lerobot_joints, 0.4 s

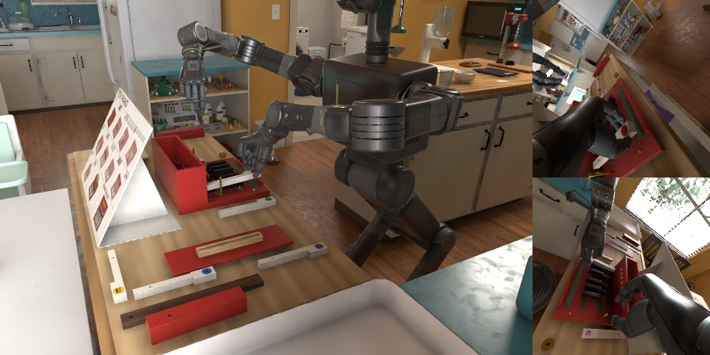R joints 143 80 -122 105 125 -74 -38, 397 -339 1073, 0 0 -100, 47 88 0, 22, tips 15 29 124, 23 66 126, 6 65 126, -10 40 66, -21 39 60. L joints 101 18 -101 115 77 -39 0, 354 -110 933, 25 -9 -96, 16 99 -5, 19, tips 16 -30 125, 22 -64 126, 4 -64 126, -10 -40 66, -21 -39 59. Torso joints 262. Base. Camera 940 802 1416, -52 -75 -42, -82 57 1
{"right_j1.pos": 142.8, "right_j2.pos": 79.6, "right_j3.pos": -121.5, "right_j4.pos": 105.4, "right_j5.pos": 124.6, "right_j6.pos": -74.0, "right_j7.pos": -37.6, "right_grip.pos": 23, "right_thumb_x.pos": 15.2, "right_thumb_y.pos": 28.7, "right_thumb_z.pos": 124.4, "right_index_x.pos": 23.3, "right_index_y.pos": 65.7, "right_index_z.pos": 125.7, "right_middle_x.pos": 6.0, "right_middle_y.pos": 65.3, "right_middle_z.pos": 125.5, "right_ring_x.pos": -9.6, "right_ring_y.pos": 40.2, "right_ring_z.pos": 65.8, "right_little_x.pos": -20.6, "right_little_y.pos": 39.0, "right_little_z.pos": 59.6, "left_j1.pos": 101.4, "left_j2.pos": 18.3, "left_j3.pos": -101.4, "left_j4.pos": 114.8, "left_j5.pos": 77.0, "left_j6.pos": -38.6, "left_j7.pos": 0.2, "left_grip.pos": 19, "left_thumb_x.pos": 16.4, "left_thumb_y.pos": -30.0, "left_thumb_z.pos": 124.8, "left_index_x.pos": 22.0, "left_index_y.pos": -63.5, "left_index_z.pos": 126.4, "left_middle_x.pos": 4.4, "left_middle_y.pos": -63.6, "left_middle_z.pos": 125.7, "left_ring_x.pos": -10.0, "left_ring_y.pos": -40.3, "left_ring_z.pos": 66.2, "left_little_x.pos": -21.0, "left_little_y.pos": -38.6, "left_little_z.pos": 59.4, "t1.pos": 262.5, "forward.pos": 0.0, "left.pos": 0.0, "turn_left.pos": 0.0}

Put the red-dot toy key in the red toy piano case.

{"right_j1.pos": 142.8, "right_j2.pos": 79.6, "right_j3.pos": -121.5, "right_j4.pos": 105.4, "right_j5.pos": 124.6, "right_j6.pos": -74.0, "right_j7.pos": -37.6, "right_grip.pos": 23, "right_thumb_x.pos": 15.3, "right_thumb_y.pos": 28.2, "right_thumb_z.pos": 125.1, "right_index_x.pos": 23.3, "right_index_y.pos": 65.8, "right_index_z.pos": 125.7, "right_middle_x.pos": 5.9, "right_middle_y.pos": 65.3, "right_middle_z.pos": 125.5, "right_ring_x.pos": -9.6, "right_ring_y.pos": 40.2, "right_ring_z.pos": 65.5, "right_little_x.pos": -21.1, "right_little_y.pos": 38.9, "right_little_z.pos": 60.0, "left_j1.pos": 99.9, "left_j2.pos": 18.1, "left_j3.pos": -102.2, "left_j4.pos": 114.8, "left_j5.pos": 74.4, "left_j6.pos": -38.2, "left_j7.pos": 1.1, "left_grip.pos": 4, "left_thumb_x.pos": 17.6, "left_thumb_y.pos": -52.3, "left_thumb_z.pos": 117.4, "left_index_x.pos": 21.3, "left_index_y.pos": -53.2, "left_index_z.pos": 123.3, "left_middle_x.pos": 4.2, "left_middle_y.pos": -55.6, "left_middle_z.pos": 122.6, "left_ring_x.pos": -10.2, "left_ring_y.pos": -40.7, "left_ring_z.pos": 66.0, "left_little_x.pos": -20.7, "left_little_y.pos": -38.6, "left_little_z.pos": 59.3, "t1.pos": 262.5, "forward.pos": 0.0, "left.pos": 0.0, "turn_left.pos": 0.0}
